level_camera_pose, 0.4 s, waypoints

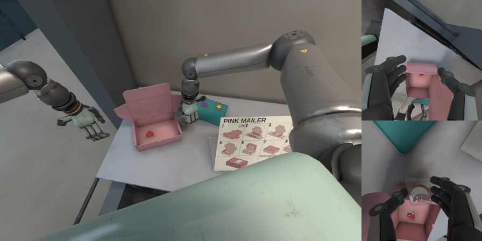R 36 621 429, -1 100 3, 51 3 -86, 48, tips 0 -39 145, 23 26 146, 0 27 146, -23 27 146. L -359 545 317, 17 99 4, -29 1 96, 67, tips 0 44 145, 23 -41 147, 0 -41 147, -23 -41 147. Base. Head -17 56. Camera 733, 0 83 55, 100 0 0
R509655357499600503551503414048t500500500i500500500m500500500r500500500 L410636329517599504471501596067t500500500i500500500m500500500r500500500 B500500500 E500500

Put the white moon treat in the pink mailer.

R486654353499600505532505405033t500509499i500496499m500496499r500495499 L410636329517599504471501596068 E501500
